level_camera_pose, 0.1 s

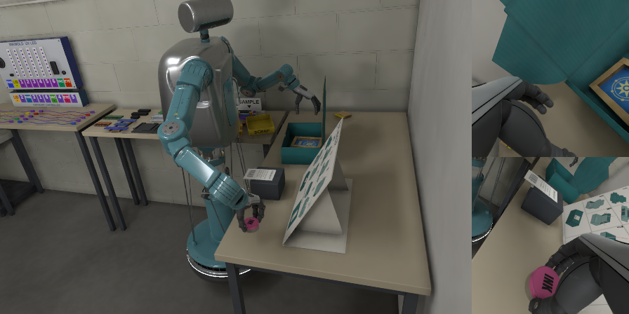R -42 740 924, 0 100 -1, 63 1 78, 46, tips 15 15 124, 21 76 125, 4 76 125. L 269 699 1689, 0 100 -1, -95 1 32, 75, tips 15 -2 124, 21 -92 126, 4 -92 126. Base. Camera 811, -6 47 88, 99 12 0
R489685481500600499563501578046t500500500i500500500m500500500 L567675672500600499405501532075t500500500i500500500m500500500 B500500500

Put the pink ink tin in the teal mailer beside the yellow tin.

R489685481500600499563501578031t501517497i499488498m501495498 L571676682500600500401500517076
